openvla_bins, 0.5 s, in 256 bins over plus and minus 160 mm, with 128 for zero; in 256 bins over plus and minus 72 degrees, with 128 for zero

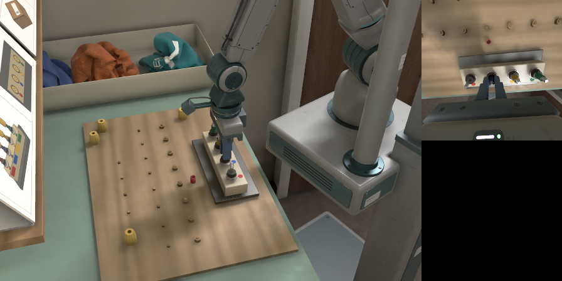R 36 27 1201, 1 77 63, -26 -61 75, 12. Base. Camera 867, 0 -78 -63

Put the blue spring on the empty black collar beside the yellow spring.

128 126 126 128 128 128 63 128 128 128
